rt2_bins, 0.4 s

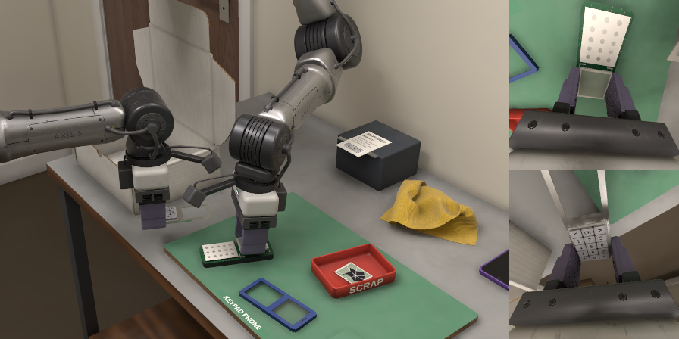R 196 -106 61, 0 -2 -100, 90 -43 0, 43. L 328 -5 40, -4 -8 -100, -90 44 0, 37. Base. Camera 1031 -547 680, -68 53 -50, 62 79 0

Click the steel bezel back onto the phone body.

0 128 128 128 128 128 128 165 128 128 122 128 128 128 165 128 128 128
